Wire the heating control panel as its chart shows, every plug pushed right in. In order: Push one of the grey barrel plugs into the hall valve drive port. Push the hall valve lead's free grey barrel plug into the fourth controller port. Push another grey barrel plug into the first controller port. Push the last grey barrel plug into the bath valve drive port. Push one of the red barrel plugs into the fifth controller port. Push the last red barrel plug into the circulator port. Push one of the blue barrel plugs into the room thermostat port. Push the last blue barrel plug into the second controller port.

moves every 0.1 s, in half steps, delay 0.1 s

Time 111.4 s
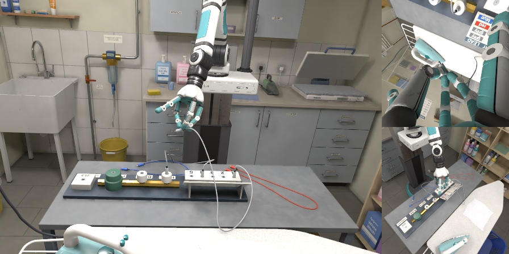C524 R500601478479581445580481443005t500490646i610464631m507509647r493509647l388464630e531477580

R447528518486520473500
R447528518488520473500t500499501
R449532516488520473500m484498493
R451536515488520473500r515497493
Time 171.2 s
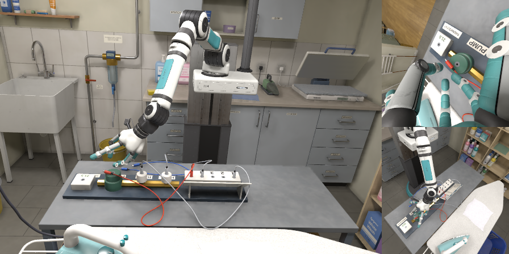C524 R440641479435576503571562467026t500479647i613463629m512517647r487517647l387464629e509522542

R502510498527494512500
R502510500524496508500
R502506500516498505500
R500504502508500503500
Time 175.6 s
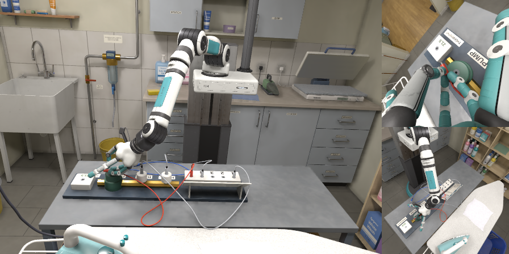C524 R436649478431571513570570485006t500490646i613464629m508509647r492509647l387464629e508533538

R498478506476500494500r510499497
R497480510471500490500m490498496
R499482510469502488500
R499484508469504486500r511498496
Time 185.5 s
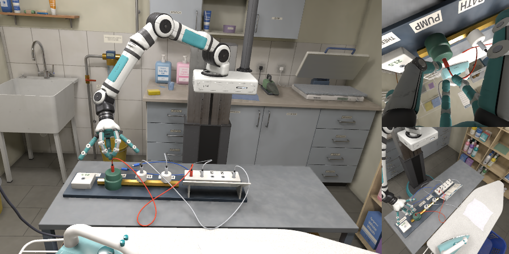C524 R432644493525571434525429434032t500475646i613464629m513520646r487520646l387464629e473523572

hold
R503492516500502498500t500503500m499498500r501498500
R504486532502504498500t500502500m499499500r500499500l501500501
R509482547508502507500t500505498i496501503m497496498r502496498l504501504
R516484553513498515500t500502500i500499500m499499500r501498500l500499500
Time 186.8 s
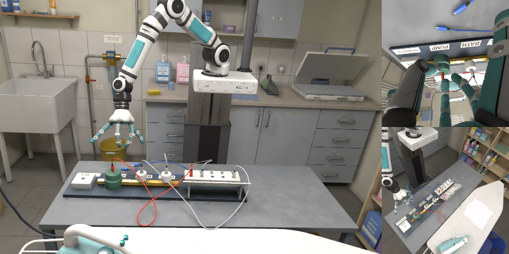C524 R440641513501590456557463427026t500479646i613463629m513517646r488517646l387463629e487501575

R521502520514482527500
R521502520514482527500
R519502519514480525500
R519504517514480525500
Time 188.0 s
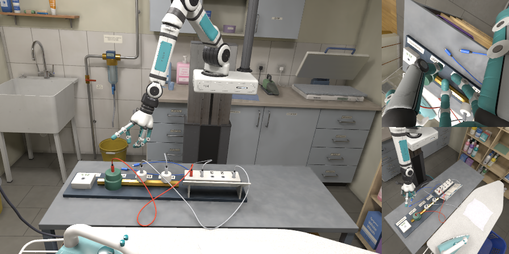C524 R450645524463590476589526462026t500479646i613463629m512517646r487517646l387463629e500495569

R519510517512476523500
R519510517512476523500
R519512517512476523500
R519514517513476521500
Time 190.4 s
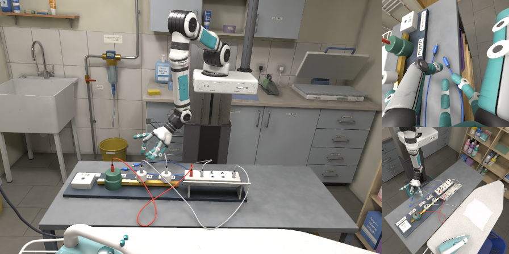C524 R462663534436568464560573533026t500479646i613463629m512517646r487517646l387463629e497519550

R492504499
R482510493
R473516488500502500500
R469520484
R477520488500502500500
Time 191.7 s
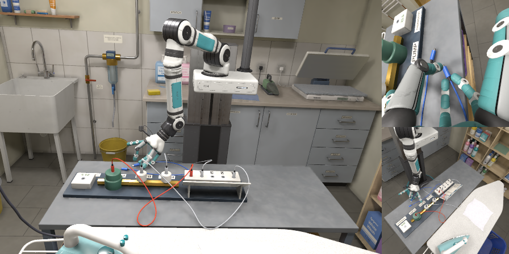C524 R453671529436568465560573532026t500479646i613463629m512517646r487517646l387463629e492527549

R504512504t500508500m496494500r505494500
R504510504m497498501r503497501
Rt500503498i498501502m498501499r502501499l502501502
Rt500502497i494502505m498501498r502501498l505502505
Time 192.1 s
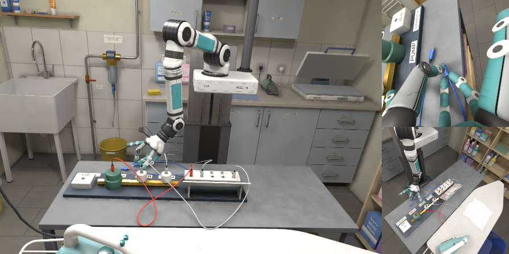C524 R454673530436568466561573532011t500486646i613463629m510509646r490509646l387463629e492528549

Rt500501498i494502505m498502499r502502499l506502505
Rt500504499i494502505m496500500r504500500l506502505
R500500502t500503500i494502505l505501504
R500498502i494502504l506502504
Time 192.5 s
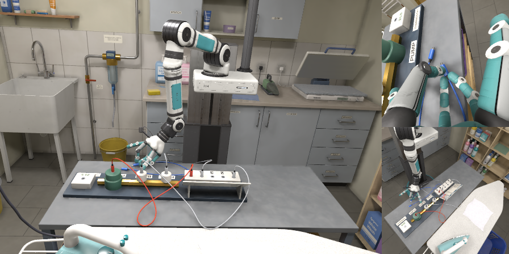C524 R454673530436569466561573532008t500489644i606465634m510508644r491508644l393466635e492528549

Ri494502504l505502504
R500496502i495502503r503500499l504501503
R500494502i497501502m497499499r503499499l504501503
R500494502l502500501
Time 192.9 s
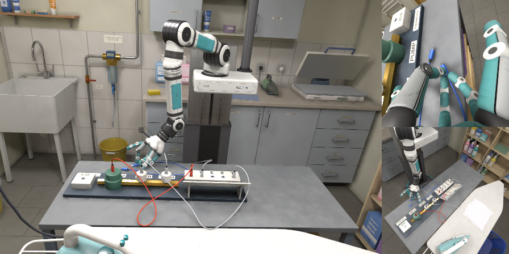C524 R454673530436568466560573532007t500490644i600468639m509509645r491509645l399467639e492528549

R502494502
R502488502i499500501
R500482502m496499499l501501501
R500476502
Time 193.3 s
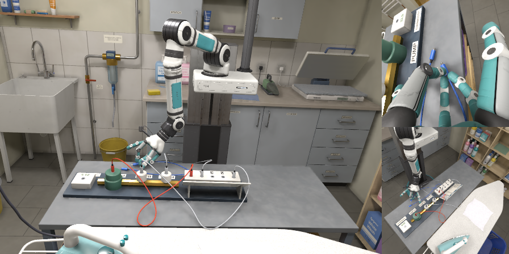C524 R454671530436568465560573532007t500490644i599468640m509509645r491509645l400467640e493526550

R500470502
R502468502t500501500l501500500
R502470502r504499499l500500499
R502482502l500500499
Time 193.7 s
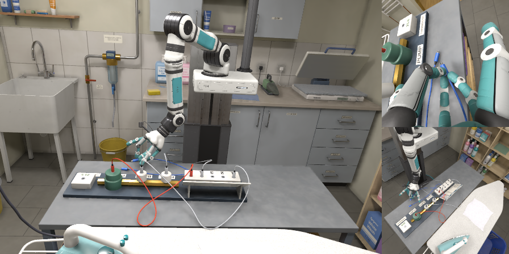C524 R454665530436568465560573532007t500490644i598468640m509508645r491509645l402468641e494520552

hold
hold
hold
R488490499498502502500m496499499l500500501
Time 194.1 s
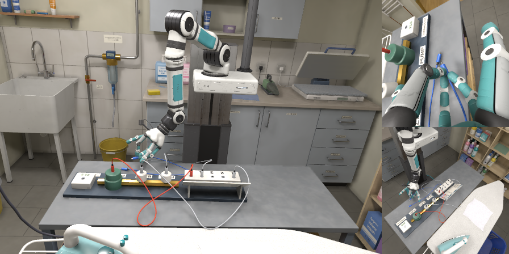C524 R454664530436568465560573532006t500491644i598468640m509508645r491508646l402468640e494519552

R472478496496504504500
R451466488491508507500
R435460477487510507500t500501500r504498498
R438464474486516499500m496499498
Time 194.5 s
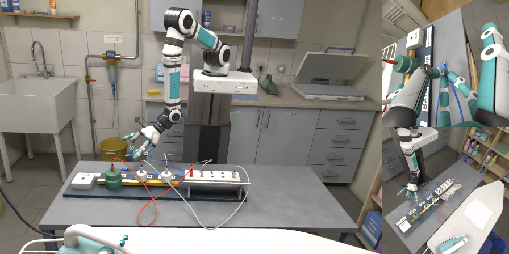C524 R444657527431564465559577524006t500491644i598468640m509508646r491508646l402468641e492516555

R450470472485520489500l500500499
R460474473483524483500
R466478475485524481500m496499499l500500499
R471482480485524479500
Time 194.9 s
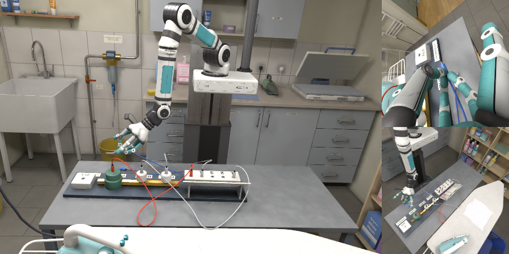C524 R434652520433567469570572505005t500492644i598468640m509508645r491508646l402468640e492511559

R473484482484522477500
R473484482484522477500
R475486482486522477500
R477486482486522477500
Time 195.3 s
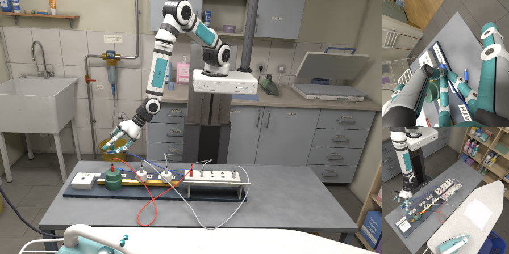C524 R428649516440575472580558484005t500492644i598468640m508508646r491508646l402468640e492508562

R479488482485522479500
R479488484484520477500
R479488484484520477500
R479488486484520477500l500500501
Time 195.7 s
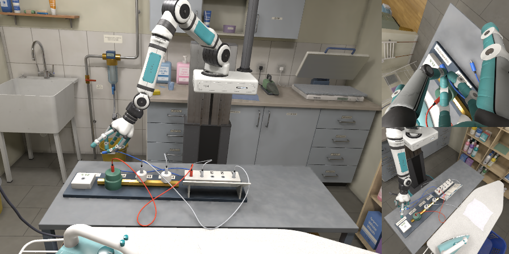C524 R423647512449581472584540465005t500492644i598468640m508508646r491508646l402468640e490507565

R481490487484520477500
R481492487484518475500
R479492486484518475500
R479492486484518477500
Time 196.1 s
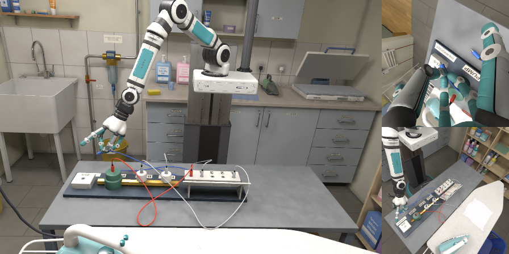C524 R419646508461586468584519448005t500492644i598468640m508508646r491508646l402468641e486508567

R481490487484518477500
R481490485482518475500
R481492485482518475500
R481494487482516475500
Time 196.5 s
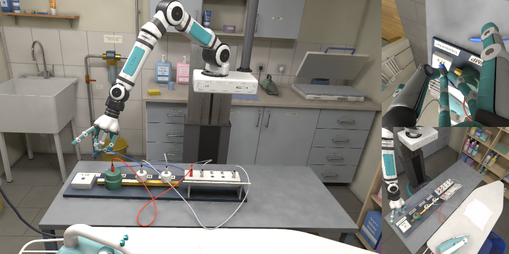C524 R415645505472588462577496436005t500492644i598468640m508508646r491508646l402468641e482511569

R481494487482514475500
R481494487482514475500
R481494485482514475500
R481496487482514473500
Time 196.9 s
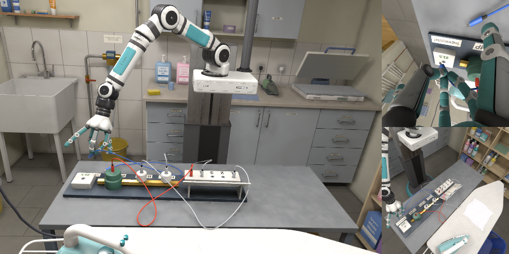C524 R411645501485586452566473430005t500492644i598468640m508508646r491508646l402468641e477516571

R481498485482514473500
R481500485480512473500
R483500483480510474500
R483502483480510474500
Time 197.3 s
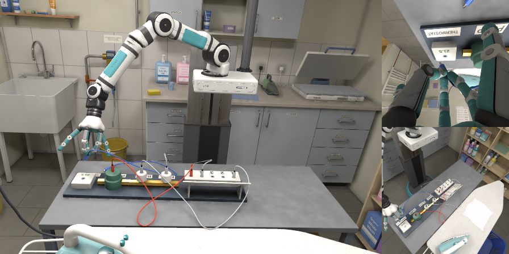C524 R407645496497581441551451430005t500492644i598468640m508507646r491508646l402468641e472525573

R483504481480510473500
R483510479478508472500
R486514477478506472500
R492518477478504472500
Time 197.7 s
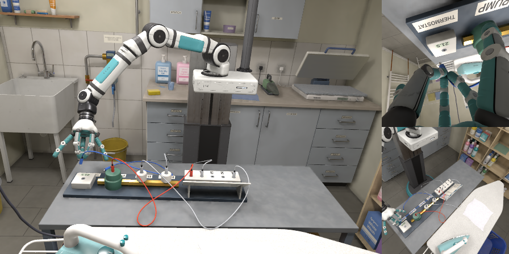C524 R403647491510570429534431436005t500492644i598468640m508507646r491508646l402468641e466538574

R498524478478502474500
R507528484480500476500
R513528489483500479500
R512520495489500485500
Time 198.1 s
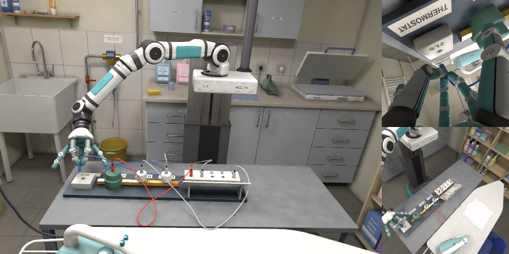C524 R404653486521557420520418447005t500492644i598468640m508507646r491508646l402468641e463556575

R512512499493500489500
R508504503
hold
hold
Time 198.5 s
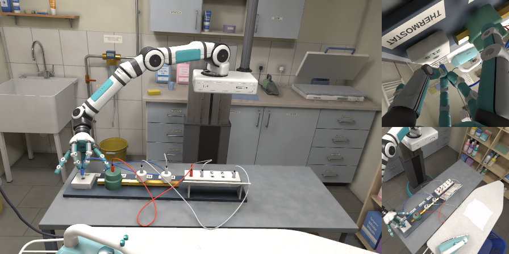C524 R405655486524553419516415449005t500492644i598468640m508507646r491508646l402468641e463561575

hold
hold
hold
R502496500
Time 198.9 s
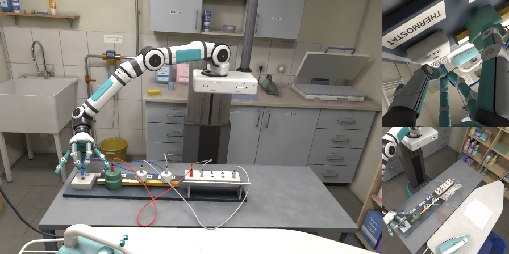C524 R405655486524553419516415449005t500492644i598468640m508507646r491508646l402468641e463561575

hold
hold
hold
R502496502510498501500
R502496504520498501500
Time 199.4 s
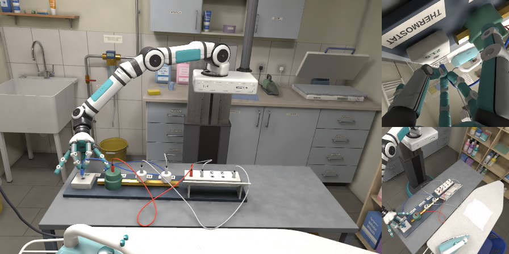C524 R405655486524554419516416448005t500492644i598468640m508507646r491508646l402468641e463560575

R502498502524500500500
R504504502524500500500
R502504502
R502504502506500500500
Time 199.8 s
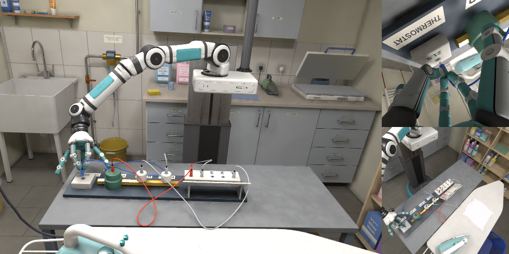C524 R405656486524567429516425435005t500492644i598468640m508507646r491508646l402468641e464558573

R502502502502500500500
hold
hold
hold
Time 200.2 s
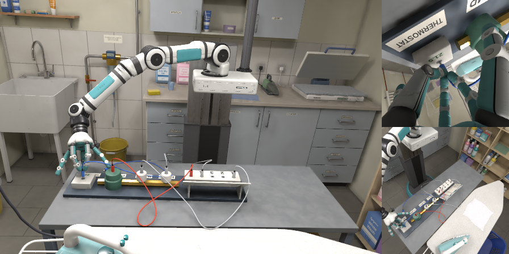C524 R405657486524567430516426434005t500492644i598468640m508507646r491508646l402468641e464559573

hold
R500498502
R500502500
R502504502
R504504504502500504500
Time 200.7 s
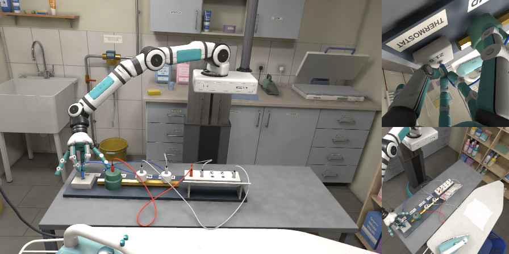C524 R405657486524567430516426434005t500492644i598468640m508507646r491508646l402468641e464560573

R502504504504500506500
R502506504506500506500
R504508504506500506500m496499498
Rm496498498
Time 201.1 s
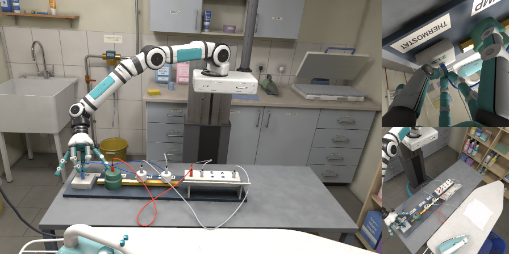C524 R405659487521571432520429432006t500492644i598468640m509509646r491509646l402468641e465558572

R504504502t500501500r505497498
hold
hold
R504504502
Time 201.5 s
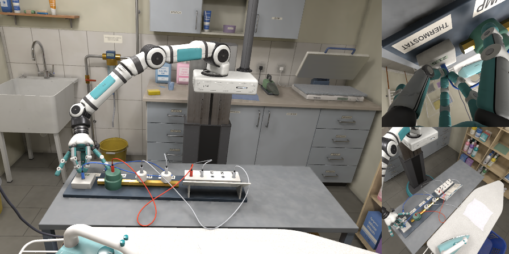C524 R405659487521571433520430432005t500493644i598468640m509509646r491509646l402468641e465557572

R504506502m495497498
R504510502
R504512504
R504514506
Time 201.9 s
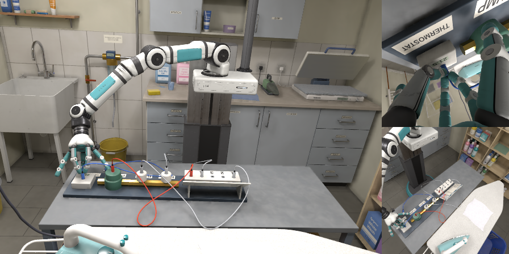C524 R405660487521571432520429432006t500493644i598468640m509510647r491510647l402468641e465559572

R504516506t500501500r505495497
R504516504t500502499i498501501m494493496r505493496l502500501
Rt500500499m495493496r505493496l501500500
R506512500i499500500
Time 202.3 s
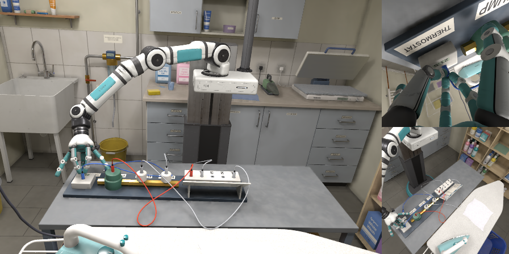C524 R404660487521570432520429433008t500494643i597469641m510512648r492513648l403468641e465560572

R506508500t500500501m494492495r505492496
R506506500t500500501m494493496r504493496
Ri501500500r505493496
Rt500501499i499501501m493493495r505493496l501500501
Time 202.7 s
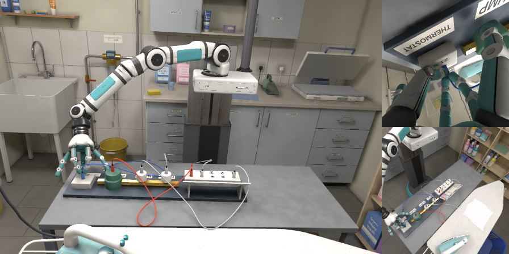C524 R405660487521571432520429432007t500494644i597468641m509511648r492512647l403468641e465559572

Rt500502499i497501502m493492495r506492496l503501502
Ri496501502l504501502
R506506500t500496501i502499499m496496497r503496497l498500499
R506504500t500487502i511496493m501504498r498503498l488496492
R506502500t500482503i515495489m504509499r494508499
